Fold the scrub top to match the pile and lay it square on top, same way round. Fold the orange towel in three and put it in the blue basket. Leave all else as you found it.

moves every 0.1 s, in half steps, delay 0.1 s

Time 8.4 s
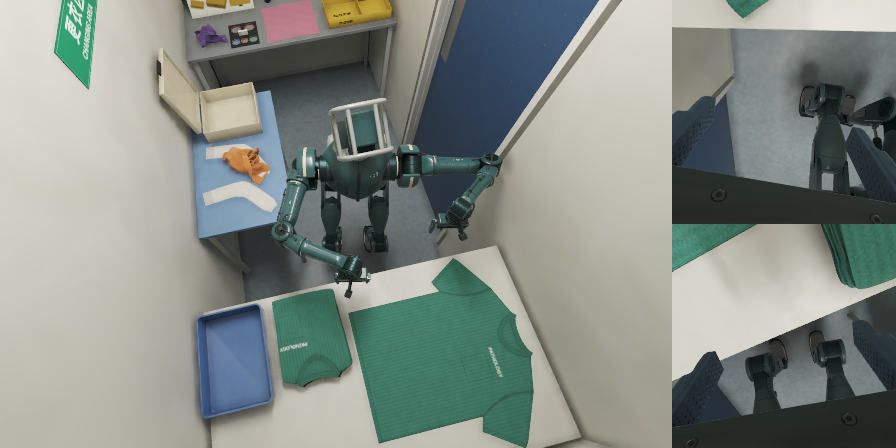C567 R506849328500600500400500499110e440803364 L604833377500600500400500499110e648800434

hold
R502474505500498500500
R505434515497494499500
R509404525496490500500
R508396527496488500500e500430511
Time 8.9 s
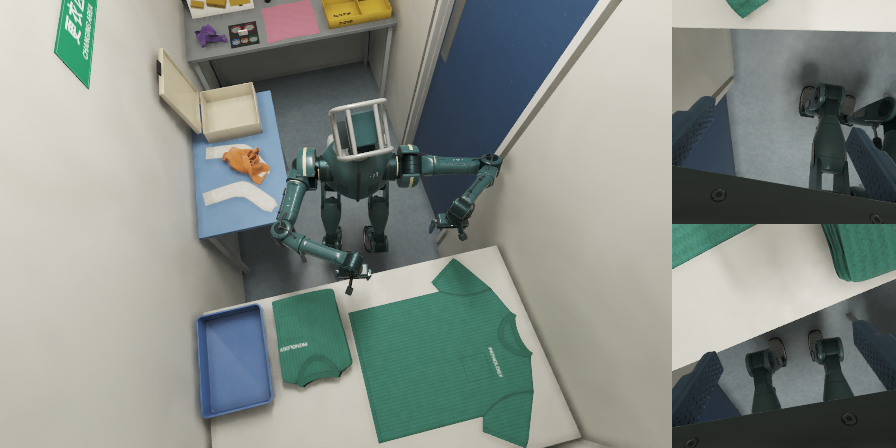C567 R507840330501600498400501496110e441800364 L604833377500600500400500499110e648800434

R509398526496488500500e505420515
R507398525496490500500e505414522
R508398527497490499500e508414527
R509396525497490499500e512414532
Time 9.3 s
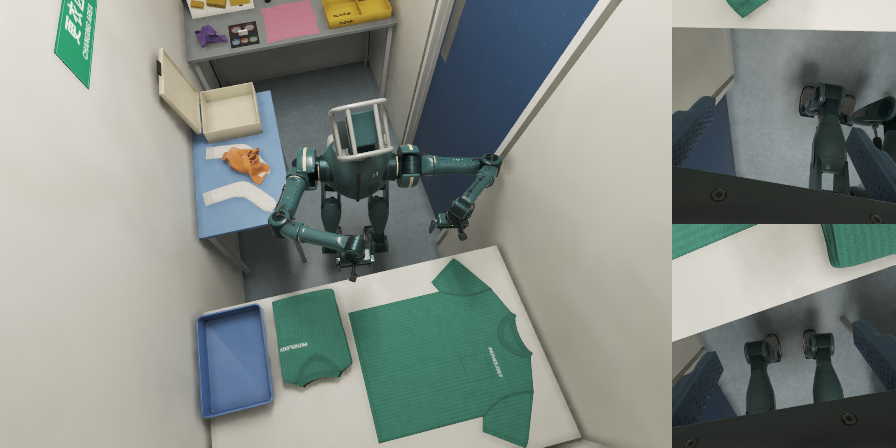C567 R509819336501600495401501488110e441785367 L604833377500600500400500499110e648800434

R509398525497490499500e515418535
R509400526496490500500e518420540
R509398526496490500500e520428541
R508398527496490500500e524434544
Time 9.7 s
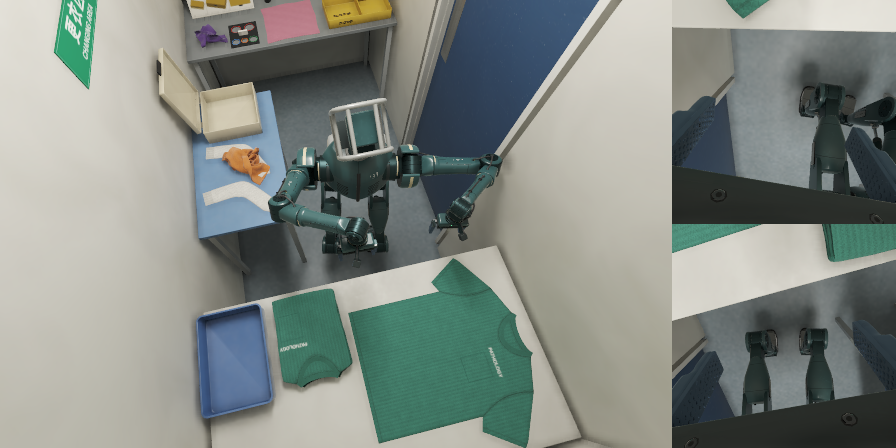C567 R511797341502600492402501481110e444767375 L604833377500600500400500499110e648800434

R509398525497488499500e529436546
R509398525497488499500e533438549
R509398525496490500500e539446548
R508400527496490500500e544452550
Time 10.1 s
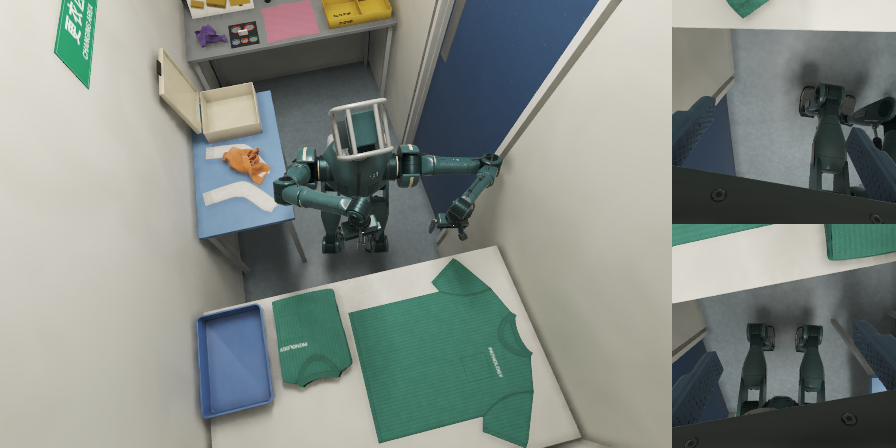C567 R512776346503599490404501473110e450754384 L604833377500600500400500499110e648800434

R508410523497490499500e547464543
R506424519497492499500e546472534
R506436515498494501500e551470545
R506450513498496501500e549470552
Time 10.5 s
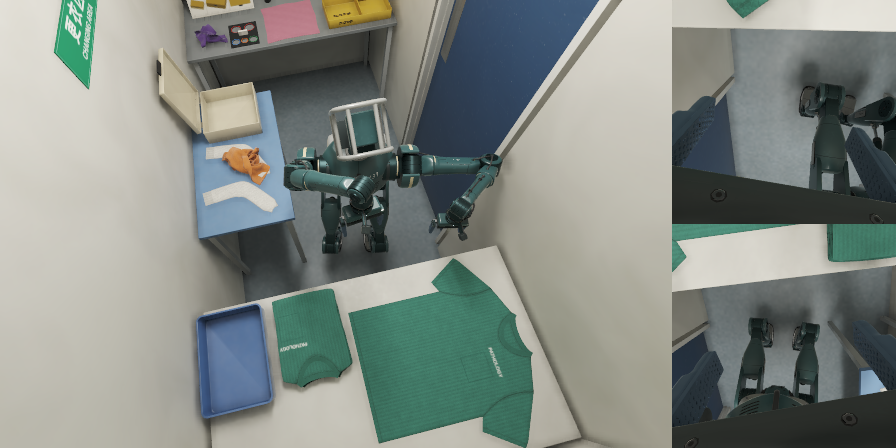C567 R514758351505599488406500467110e459746393 L604833377500600500400500499110e648800434

R503470507497498499500e529482535
hold
hold
hold
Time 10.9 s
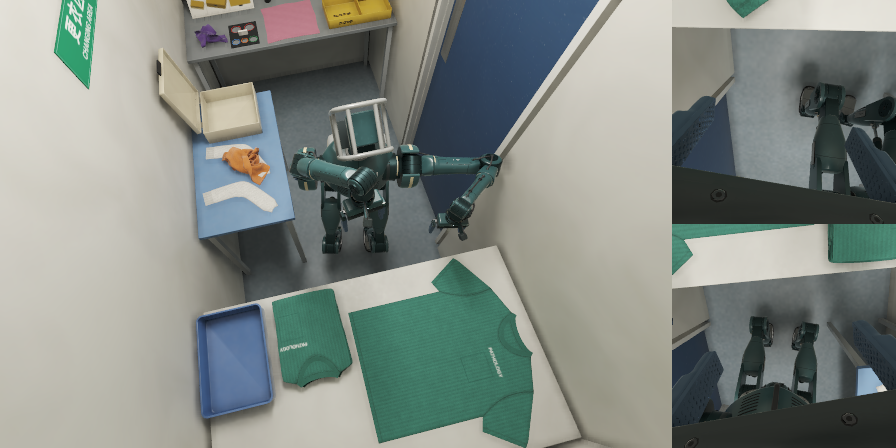C567 R514752352505599487406500466110e466742400 L604833377500600500400500499110e648800434

hold
R509500500495488498500
R514500498490474493500
R517500499490468491500
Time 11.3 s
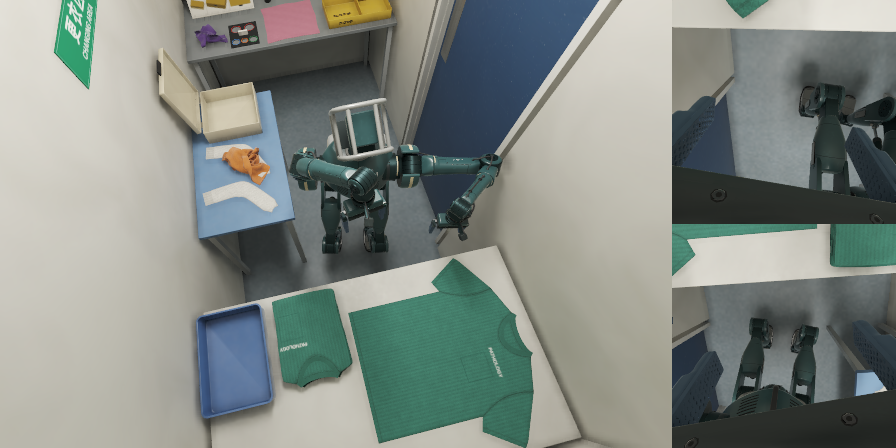C567 R515753352507599485408500460110e465742400 L604833377500600500400500499110e648800434

R517500499490468491500
R519500498490470491500
R519498498488470492500
R517498499488470492500
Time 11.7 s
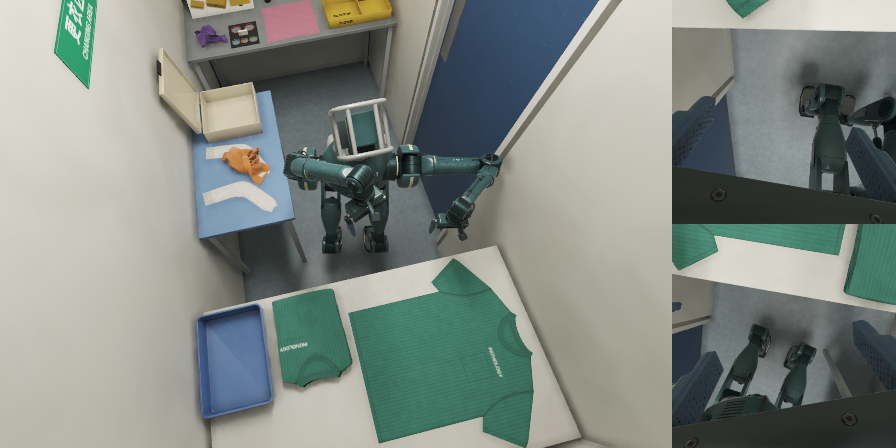C567 R519752351517597480419502441110e460741400 L604833377500600500400500499110e648800434

R518500501490470491500
R520500500490468491500
R517498499490470493500e482512484
R511498500493482494500e488510483
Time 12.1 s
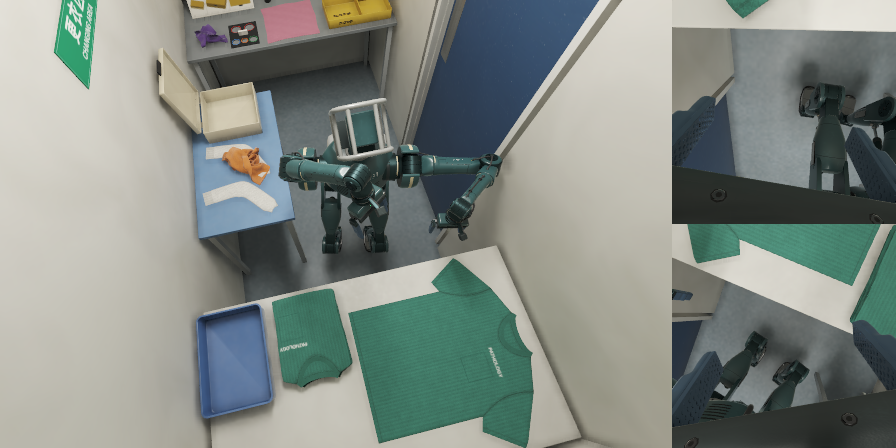C567 R523752351527594477435500424110e456742399 L604833377500600500400500499110e648800434

Re493506490
hold
R500500500
R497502499500502500500
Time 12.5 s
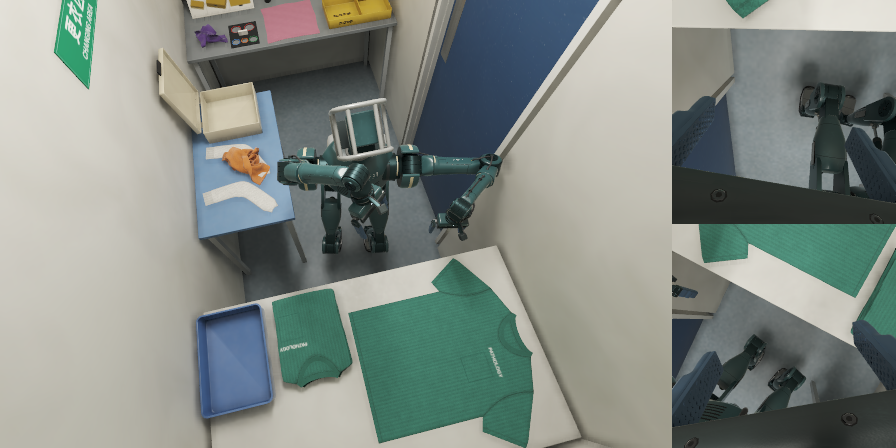C567 R524752351530593477439500421110e454743397 L604833377500600500400500499110e648800434

R490508498500516500500
R481516497500530500500
R477518497500538500500
R475518498502540499500
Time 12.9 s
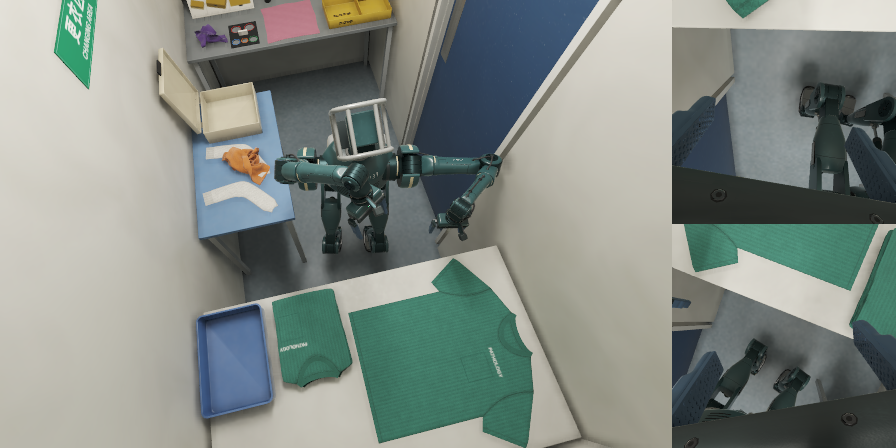C567 R521754351526593473428500430110e452743398 L604833377500600500400500499110e648800434

R475520498502540499500
R475520498501538502500
R475520498501538502500e489488520
R478520499500538500500
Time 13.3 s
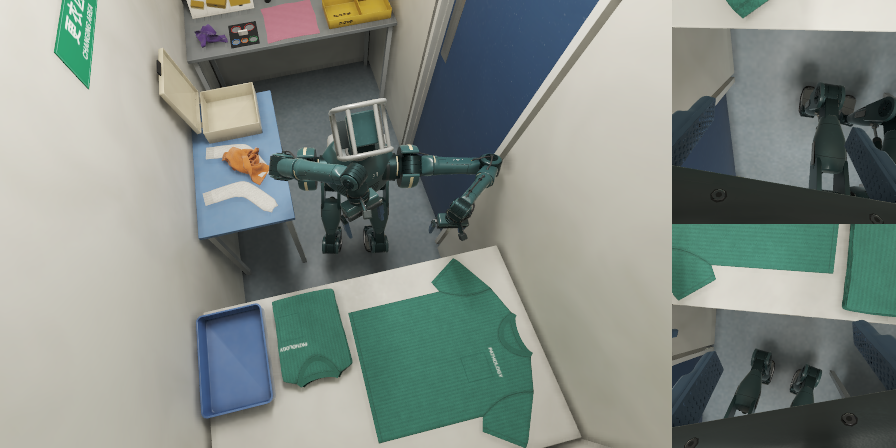C567 R516758350517593467412500453110e448741400 L604833377500600500400500499110e648800434

R476518500500540500500
R476520500502540499500
R475520498502538499500
R475520498500538500500
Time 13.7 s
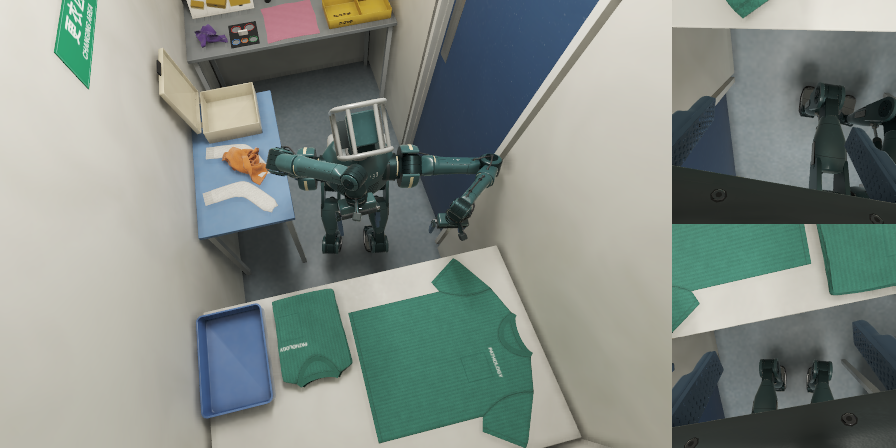C567 R511763350508593464402501480110e446739404 L604833377500600500400500499110e648800434

R476518500501538502500e501492517
R477518502501538502500e504492518
R477520502500538500500e502494514
R474520501500538500500e501494513
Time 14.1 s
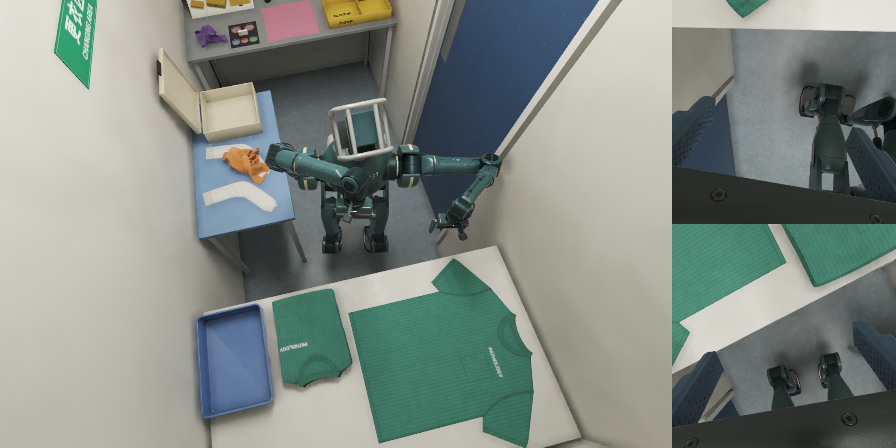C567 R506767350498593464400501507110e446738407 L604833377500600500400500499110e648800434

R474520501502538499500e502494510
R476520500502540499500e506496508
R476520500500540500500e503498503
R477518502501538502500e498504490
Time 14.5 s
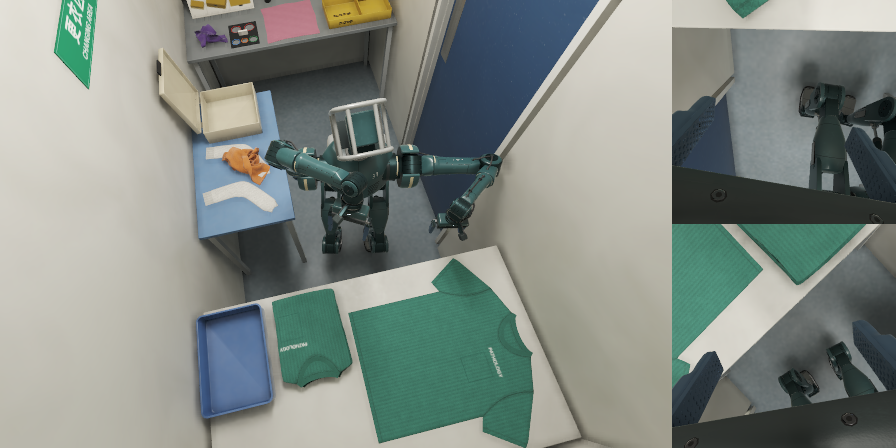C567 R501771350489593466406501535110e446737409 L604833377500600500400500499110e648800434

R475518502503538501500
R476520500502538499500
R477520502500538500500
R477520503500538500500
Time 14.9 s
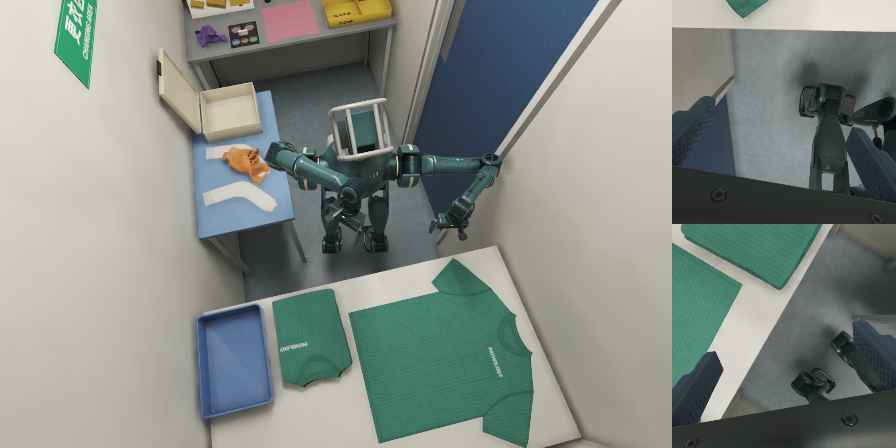C567 R496775350480594472420501560110e446737408 L604833377500600500400500499110e648800434

R476520504500538500500
R475520502500538500500
R477518502500540500500e496508486
R477518502503540501500
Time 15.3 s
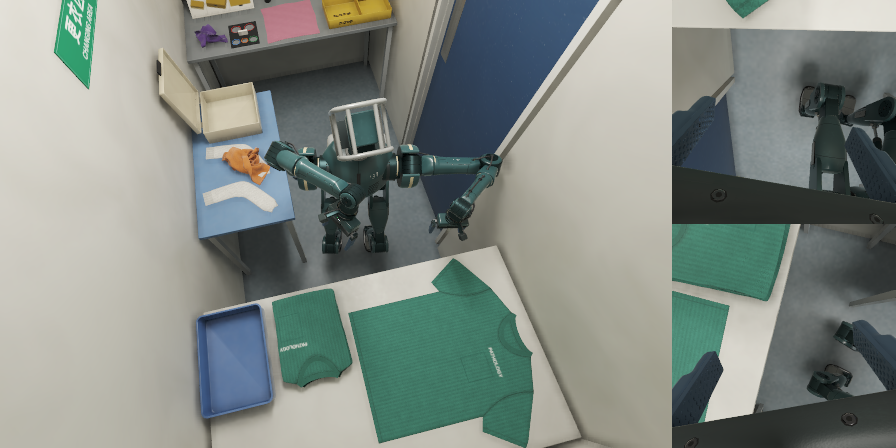C567 R491779351473594478439501580110e446737409 L604833377500600500400500499110e648800434

R477520502502538499500
R477520503500538500500
R478518505500538500500
R479520503501538502500
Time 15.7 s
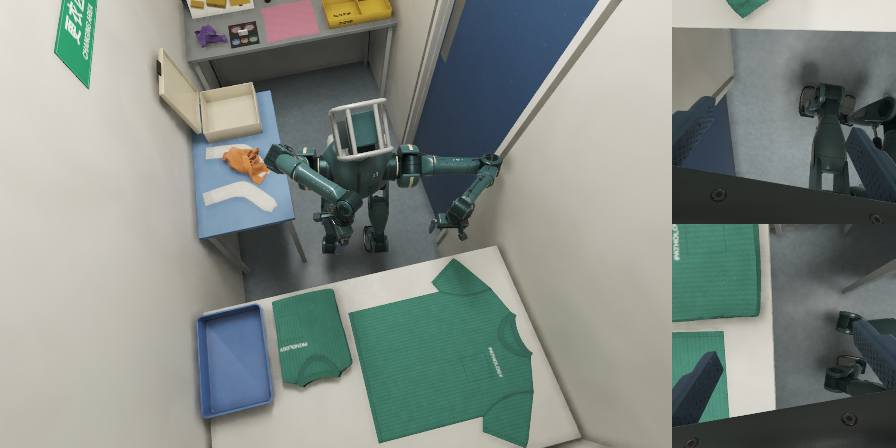C567 R486783352468594487464501593110e445738406 L604833377500600499400500499110e648800434

R479520503502538499500e492508486
R479518503500536500500e488510483
R486512502500524500500
hold
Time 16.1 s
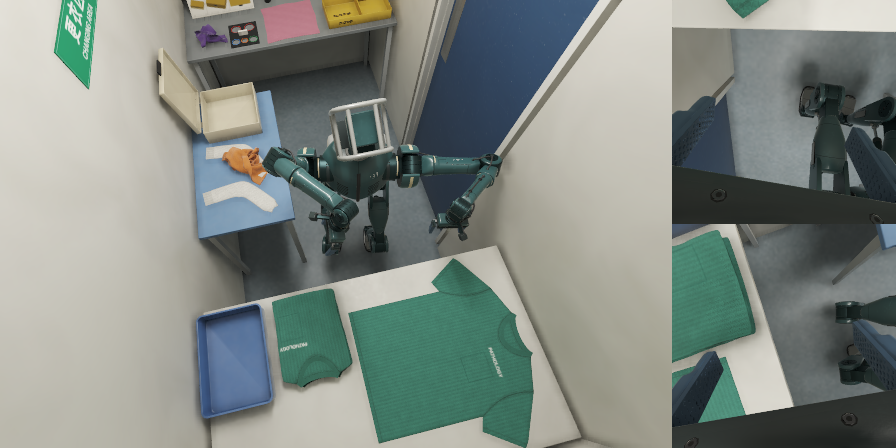C567 R482787352466594496490500599110e444740404 L604833377500600500400500499110e648800434

hold
hold
R501516487500500496496 L510502478500516500496
R499536474501500493493 L520504456500532500493e496482480
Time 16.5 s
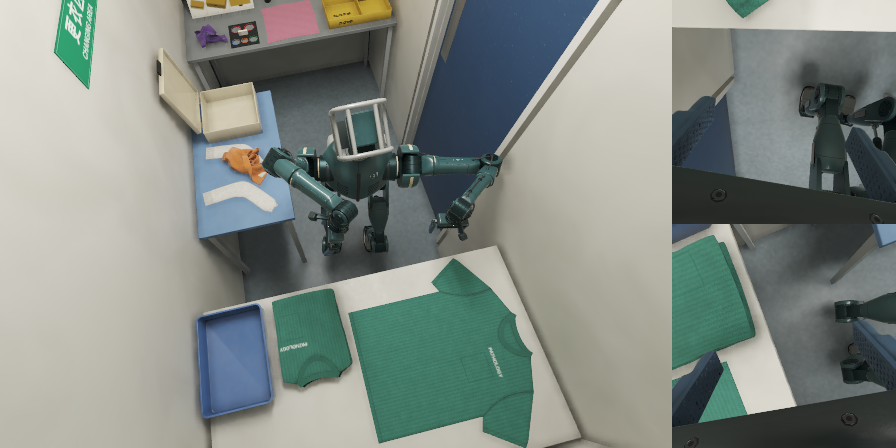C567 R481787352466594497491500600110e444740404 L604833377500600500400500500109e648800434

R498546466500502491500 L524504446500540500500e495482474
R500546465500502491496 L522504446500540500496e494484472
R501544467500502491500 L525504447500540500500
R501544467500502491496 L525504447500540500496
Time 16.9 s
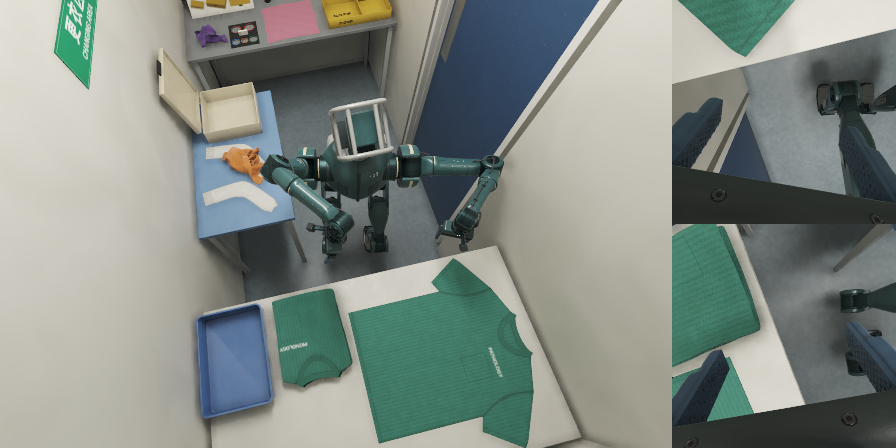C567 R481796345472596498493500600099e442743399 L609834366500600500404500528099e647796429

R499544468500502491500 L524504446500540500500
R500544470500502491497 L525504447497538499497
R501544467500502491500 L525504447497538499500
R501544467499502492496e484532468 L525504447500540500496
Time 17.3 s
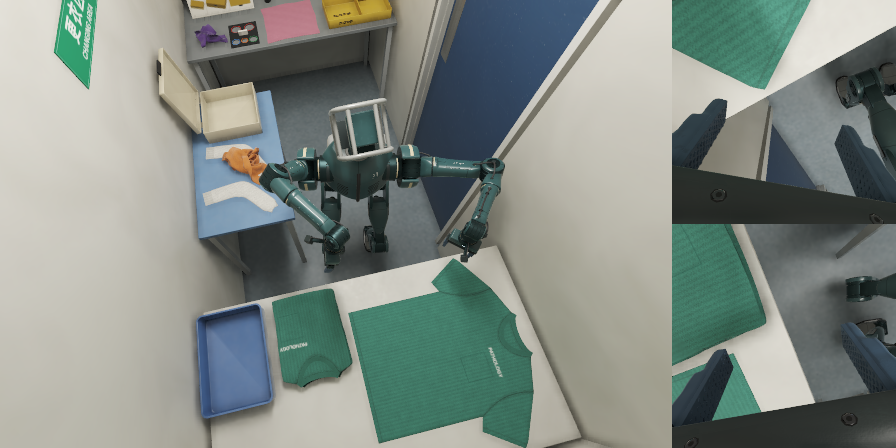C567 R481806339478598499494500600092e440748393 L614835355500600500415500553092e645792423

R499544468499502492500 L522504446500540500500
R499544468500502491497 L522504446500540500497
R499542468500502491500 L525504447498540501500
R501544467500502491496 L525506447500540500496
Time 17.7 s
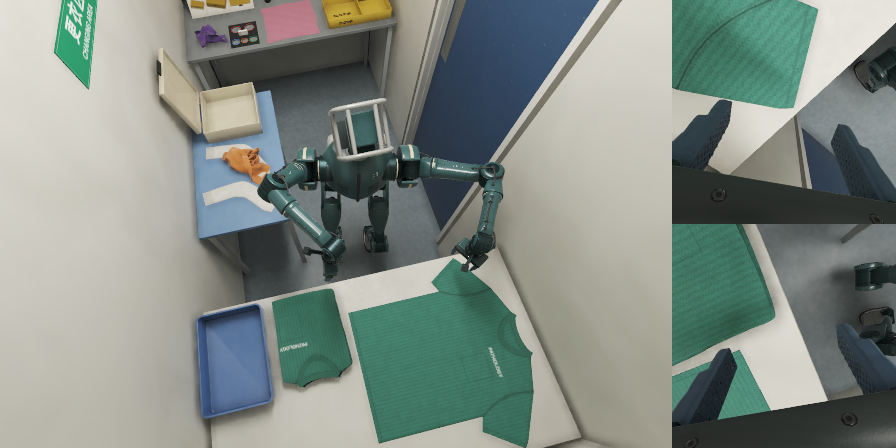C567 R481815332484599499495500600085e438754387 L619836343499600500434499575085e642788415

R501544467500502491500e488534473 L525506447499540498500
R499544468500502491496e484540470 L524504446497540499496
R499544468500502491500 L525504447498540501500
R501544469500502491497 L523504448500540500497
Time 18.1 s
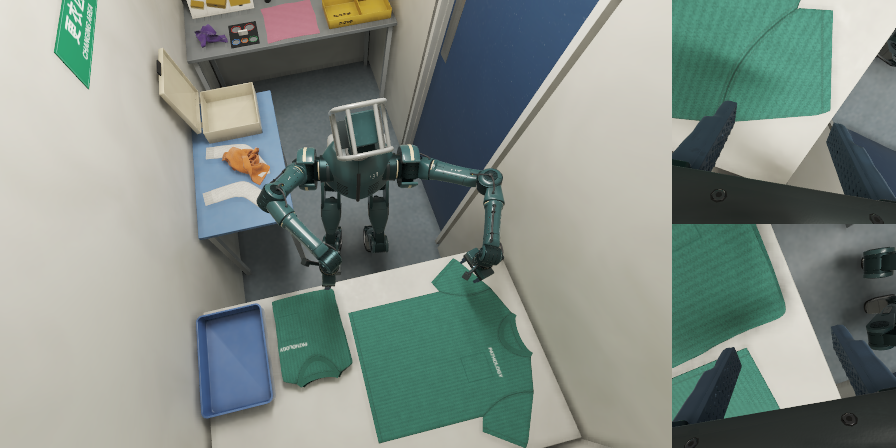C567 R481824325491600500497500600077e436761381 L624836332500600500458500591077e638786407

R501544467499502492500 L524506446499540498500
R499544468498502490496 L524504446499540498496
R499544468500502491500 L525504447500538500500
R500540470500502491500 L522504451500536500500
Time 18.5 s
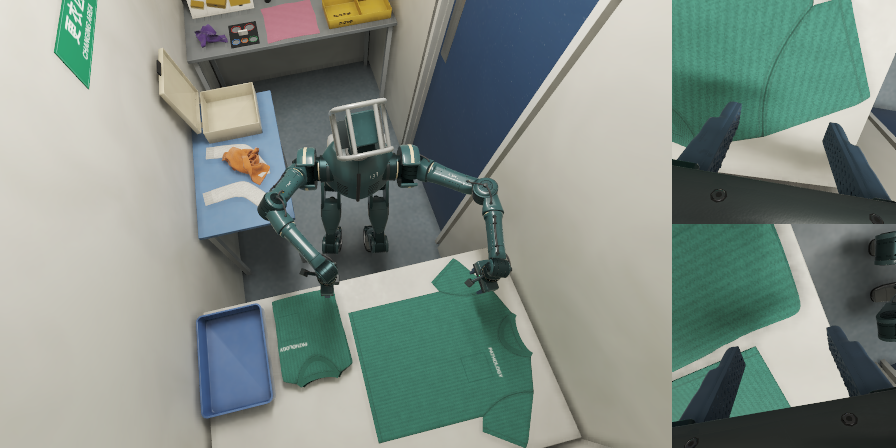C567 R481833318497600500498500600070e435768377 L629837321500600501486499599070e632786397

R502526479 L514504468498524501500
hold
hold
L501500502499500498500
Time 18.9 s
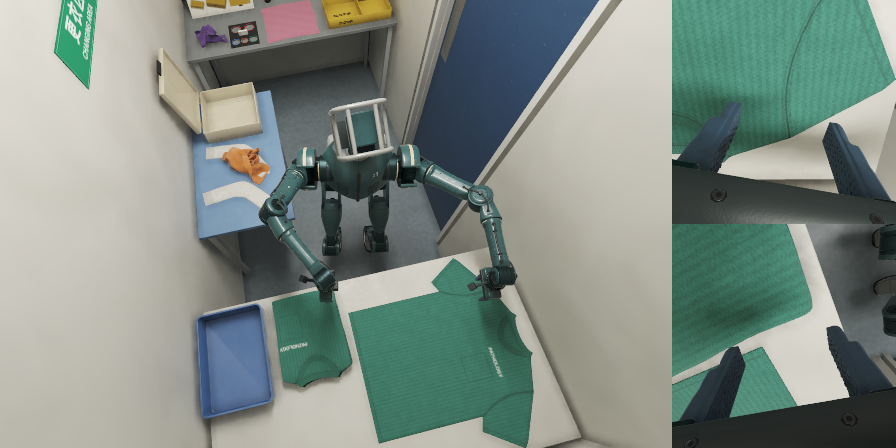C567 R481838315500600500499500600070e435772374 L631838316499600500500500600070e627788390

hold
L500500500 B501500501
B509499508
B523498522
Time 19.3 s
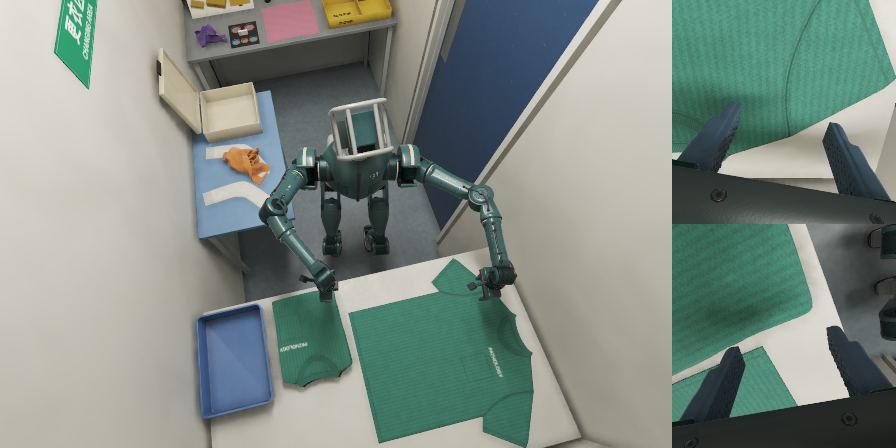C567 R481837315500600500499500600070e435772374 L632838316500600500500500600070e627788391

B540498537
B551498547
B556498550
B552498548
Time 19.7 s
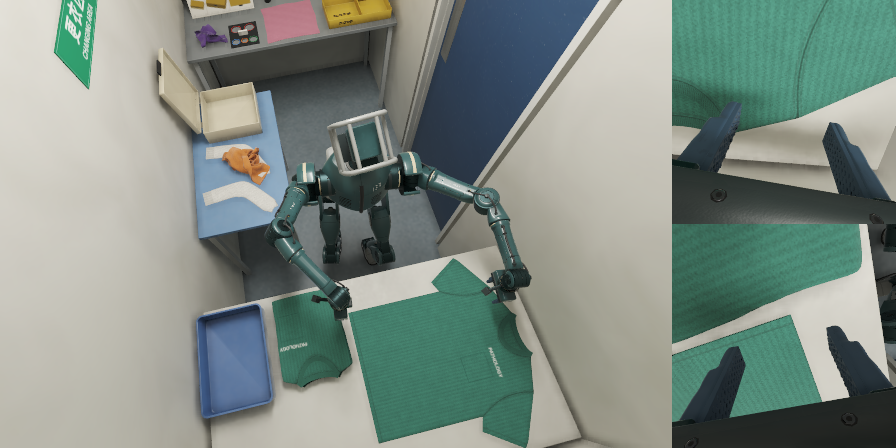C567 R496838295500600500488500599070e442772353 L646838313500600500489500599070e632788387

B543498540
B528499527
hold
hold
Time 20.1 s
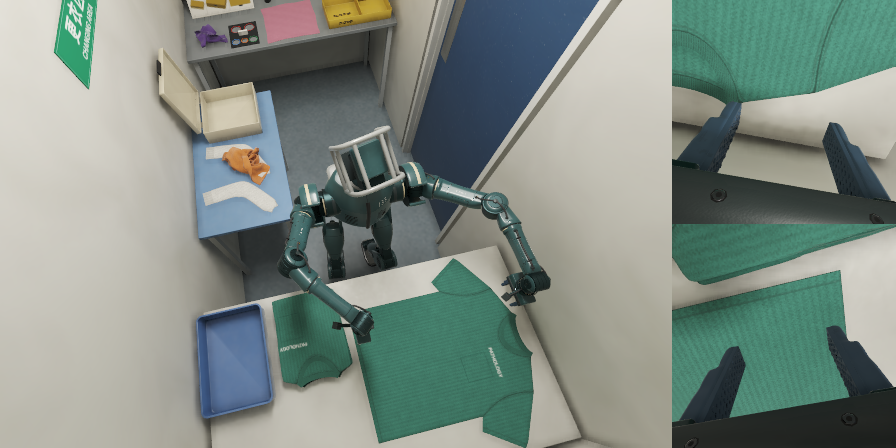C567 R512838278500600500478500597070e454772327 L659838311500600500479500598070e638788383

hold
hold
hold
hold
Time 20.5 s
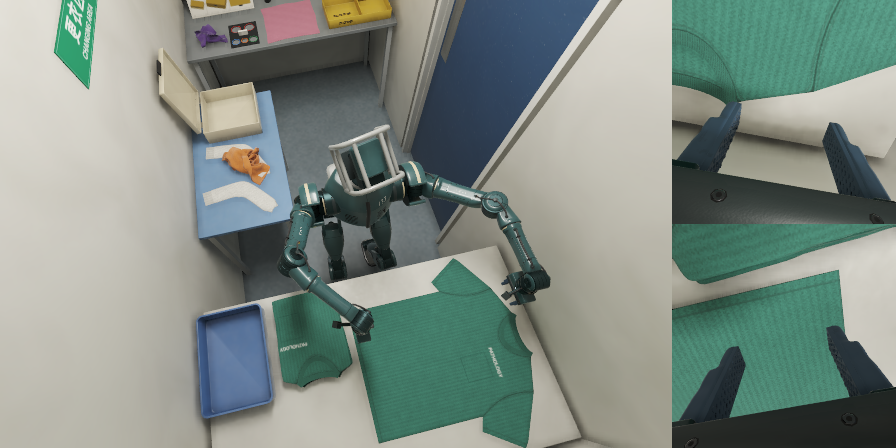C567 R512838279500600500478500598070e455772327 L658838311500600500479500598070e638788383

hold
hold
R501506497 L501506497
R504532489 L507532490
R506562480 L513562481
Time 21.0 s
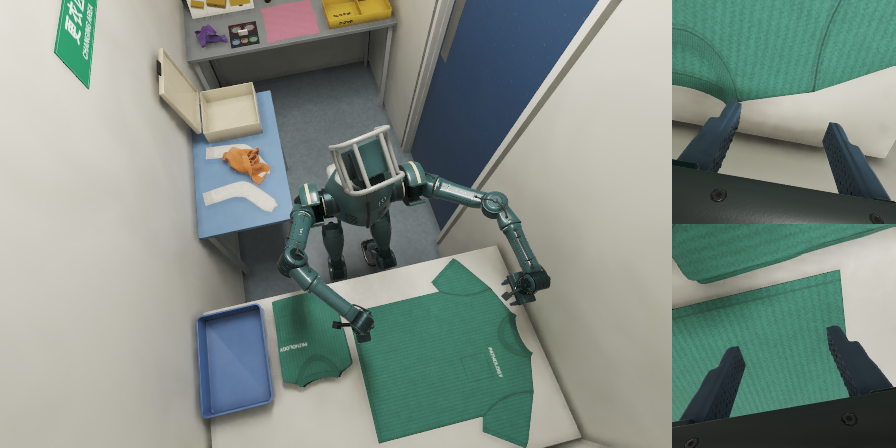C567 R512838278500600500478500598070e455772327 L659839311500600500479500598070e638788383

R507580477 L516580477
R506582480 L515580480
R504582485 L511580486
R504582489 L509582490
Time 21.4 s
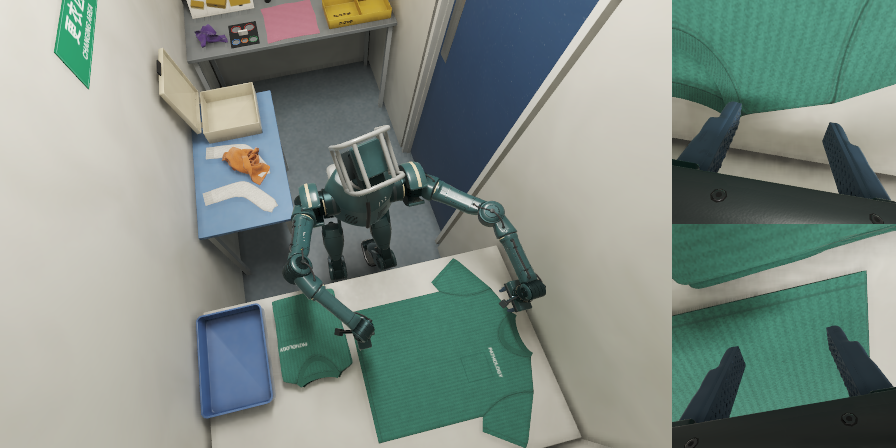C567 R513854274500600500478500598070e458780323 L662854307500600500479500598070e637795378

R503582492 L508582492500498500500e490534478
R502576495500502500500e505552487 L505576496
R500550496 L501548497
hold
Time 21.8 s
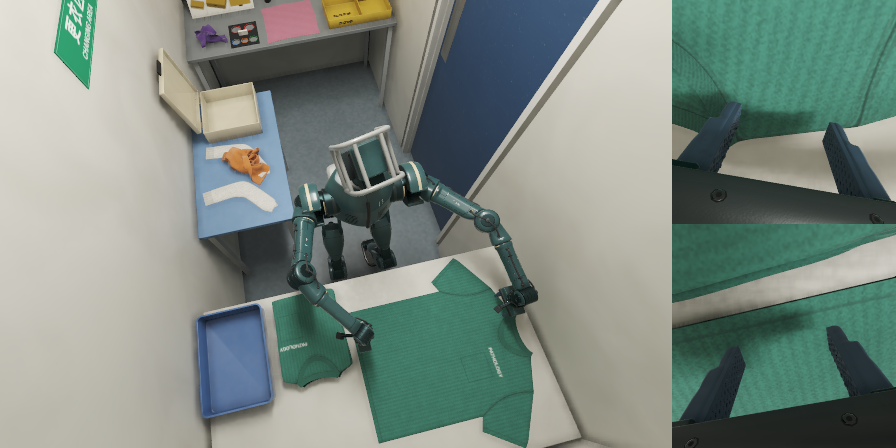C567 R513871273500600500479500598070e460790320 L663871305500600501478499598070e635803374

R500498500 L500500500
hold
R500502500 L500502500
R500512500 L502510499
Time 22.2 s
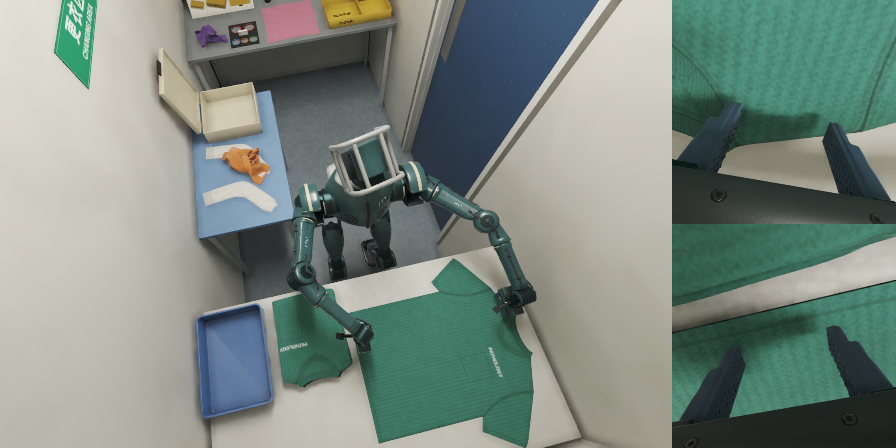C567 R513871272500600500479500598070e460792320 L663872305500600500478500598070e635804373

R498522501 L503520501
R498528501 L500526500
R498528501 L500526500
R500528500 L500528500
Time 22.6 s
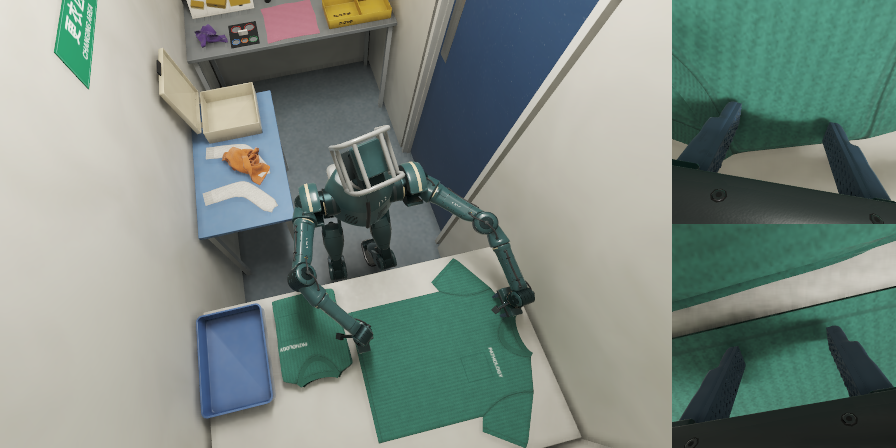C567 R513876273500600500479500598070e460794319 L663876305500600500478500598070e635806373

R500524500 L500526500
R500516500 L500516500
hold
hold
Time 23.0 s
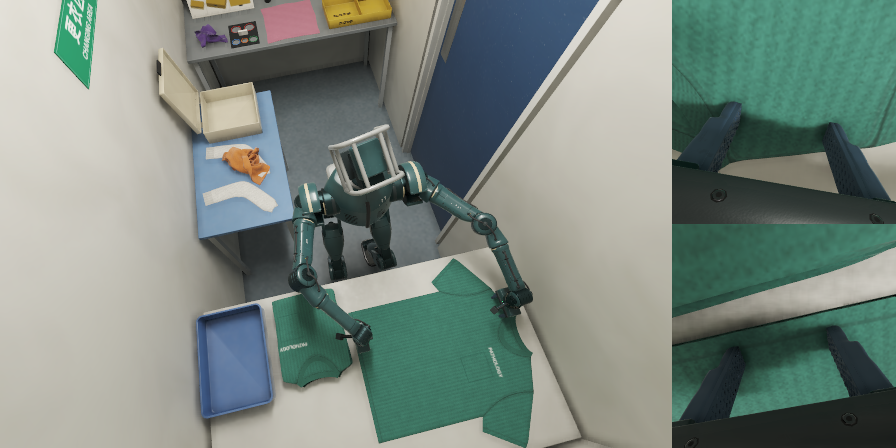C567 R513880273500600499479500598070e461797319 L663878305500600499478501598070e634808372

L501510502
R500504500502500499490 L501506502503500501490
R500504500502500499490 L501506502503500501490
R500504500500500500490 L500506500502500499490
L499506503
L499506503501500502503
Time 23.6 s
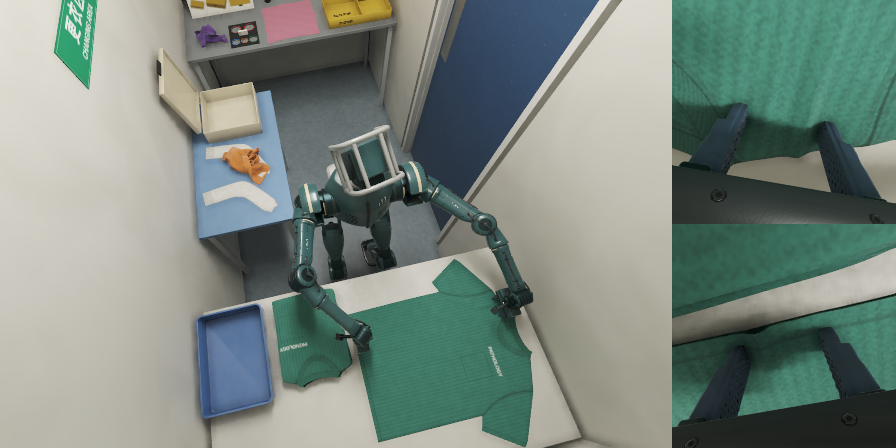C567 R513880272500600500479501598060e460797319 L663878305500600500478500598059e634808372

hold
hold
R500504500503500501503 L501506502502500499500
R500504500503500501492 L501506502502500499490
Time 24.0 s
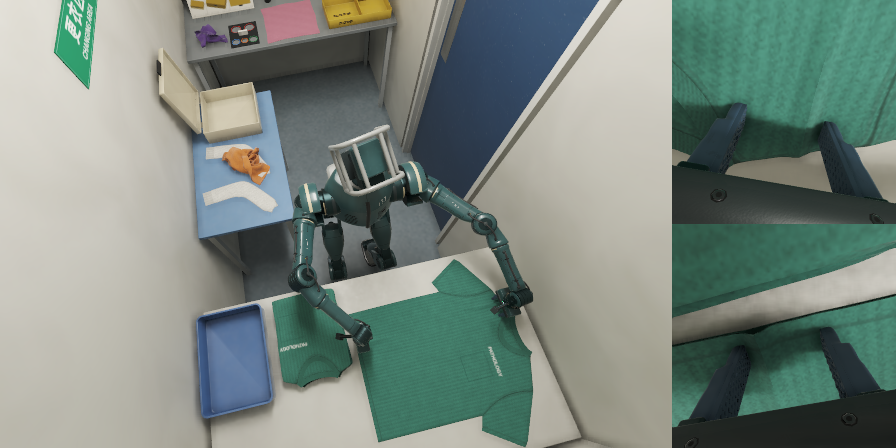C567 R513880272500600499479501598060e460797319 L663878305500600499478501598061e634808372

R500504500500500500490 L501506502502500499490
hold
hold
hold
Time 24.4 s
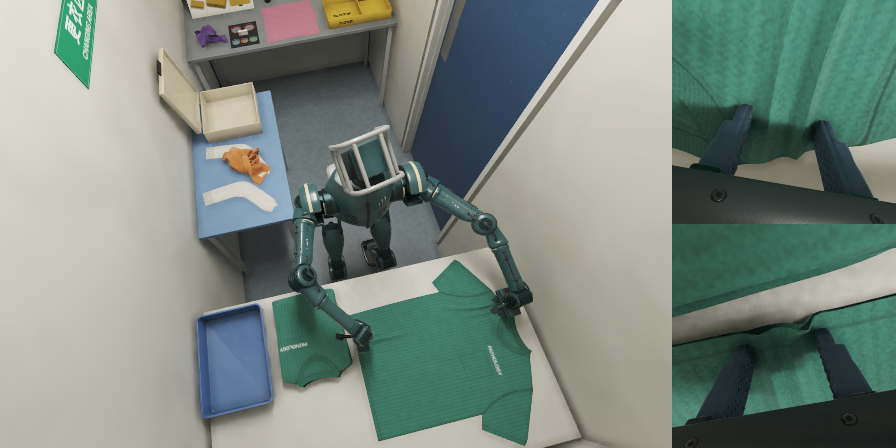C567 R513880272500600499479501598053e461797319 L663878305500600500478501598052e634808372

R500504500503500501490 L501506502503500501492
R500504500503500501490
R501504502500500500494
R499504503500500500503 L501506502500500500500
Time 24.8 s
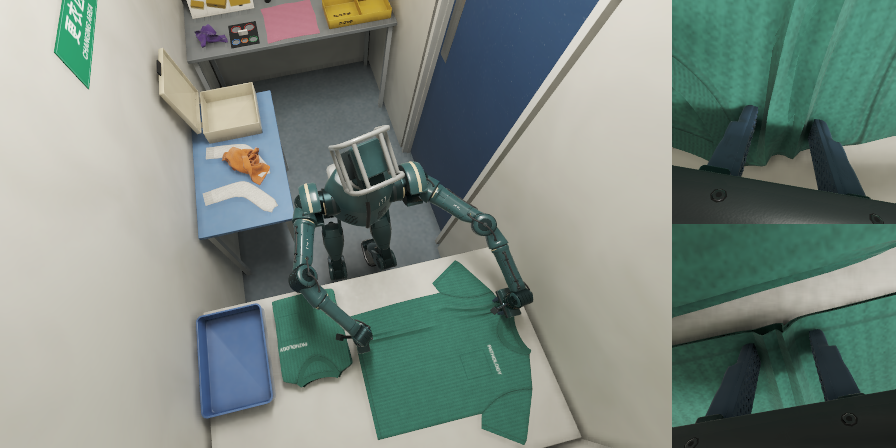C567 R513880272500600500479500598043e461797319 L663878305500600500478500598044e634808372

R498504501500500500492 L501506502500500500490
R500504500501500502490 L501506502502500499490
R500504500501500502490
L501506502502500499503
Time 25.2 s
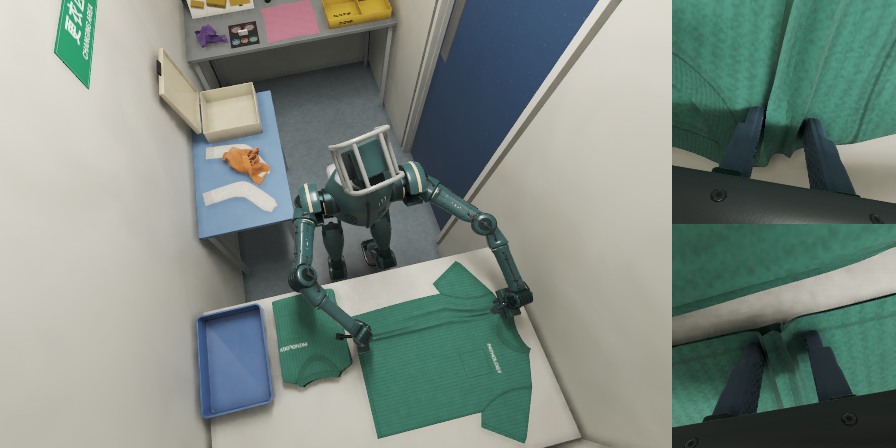C567 R513879272500600499479501598035e461797319 L663878305500600500478500598034e634808372

R498504501502500499503
R500504500502500499494 L501506502501500502490
R500504500500500500490 L501506502501500502490
R501504502500500500497 L501506502500500500490
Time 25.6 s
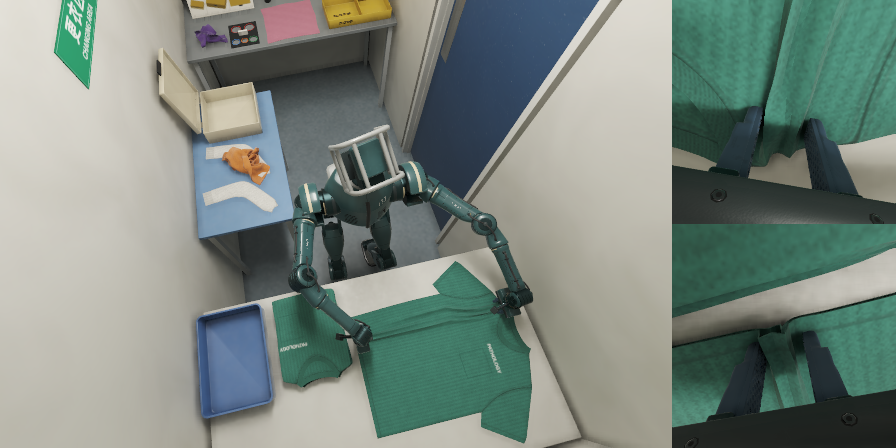C567 R513879272500600500479500598028e461797319 L663878305500600500478500598032e634808372

L501506502502500499500
L501506502502500499503
hold
hold
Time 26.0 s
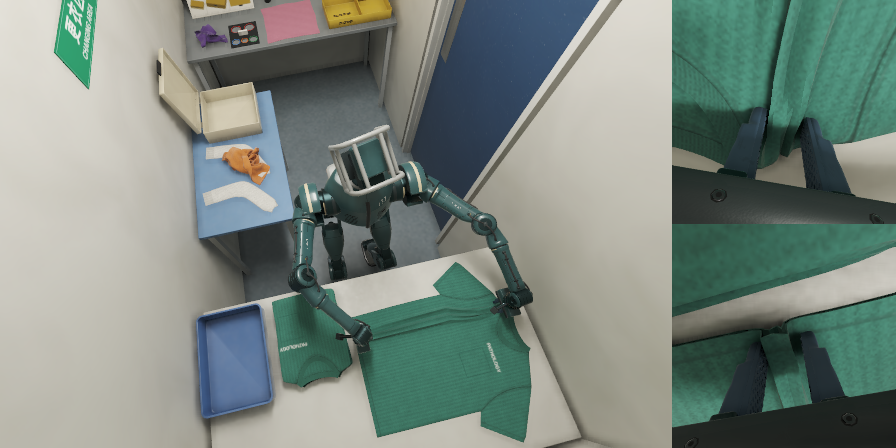C567 R513880273500600500479501598030e461797319 L663878305500600500478500598030e634808372

hold
R500504500501500502490 L501506502500500500490
R500504500501500502490 L501506502500500500490
L501506502503500501490
hold
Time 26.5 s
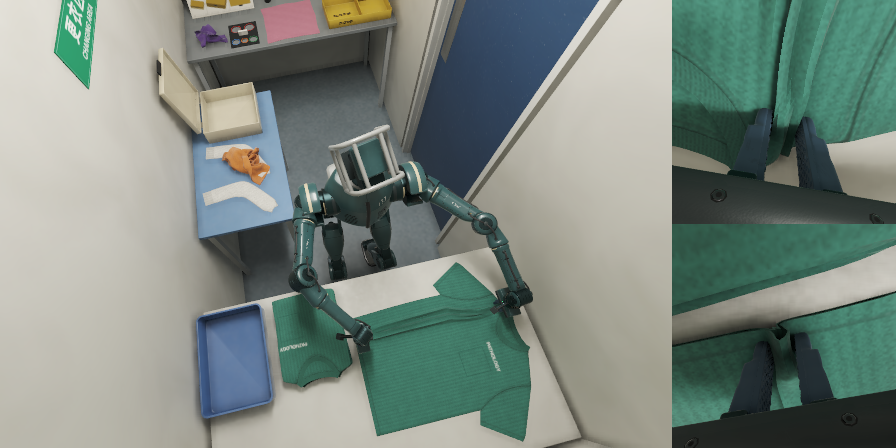C567 R513879272500600500479500598020e461797319 L663878305500600499478501598020e635808373

hold
L501506502500500500500
R498504501500500500492 L501506502500500500490
L501506502500500500490
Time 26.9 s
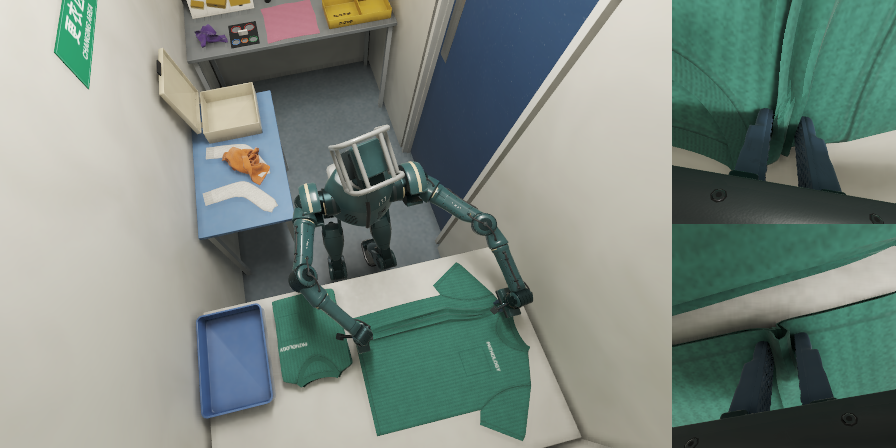C567 R513879272500600500479500598016e461797319 L663878305500600500478500598020e634808372

L501506502502500499496
L501506502502500499503
hold
R500504500502500499494 L501506502500500500493
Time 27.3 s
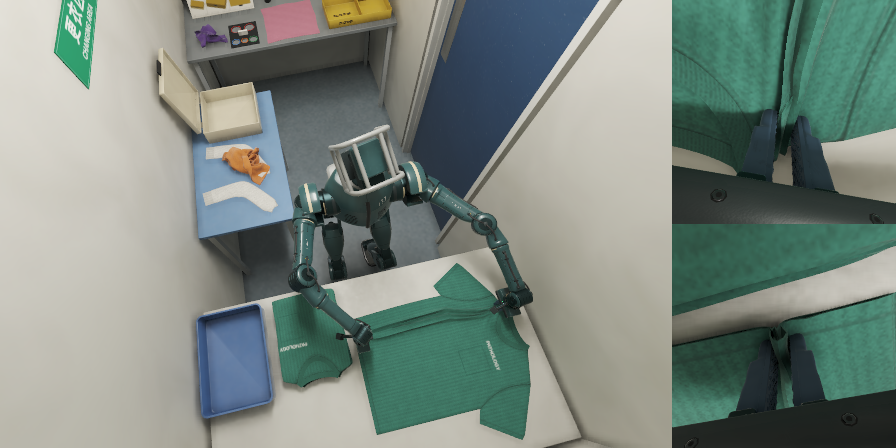C567 R513879273500600499479501598012e461797319 L663878305500600500479500598014e634808372

R500504500502500499494 L501506502500500500493
L501506502500500500494
hold
hold
R498504501501500502490
